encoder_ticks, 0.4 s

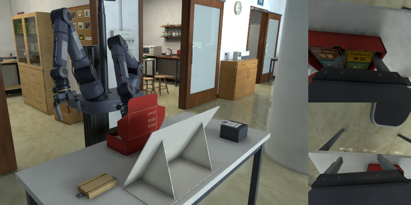R joints 41 2 -17 135 12 21 -82, 237 -410 152, 25 5 -97, -18 98 0, 108. L joints -67 76 -31 88 -4 21 59, 455 -147 63, 41 1 -91, -2 100 0, 83. Torso joints 580. Base. Camera 1352 -969 538, -66 71 -26, 73 68 1
2516,2073,1851,3582,2185,2289,1120,108,1285,2917,1699,3055,2003,2286,2714,83,580,0,0,2048

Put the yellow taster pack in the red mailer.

2516,2073,1851,3582,2185,2289,1121,108,1285,2927,1698,3051,2004,2282,2717,93,580,0,0,2048
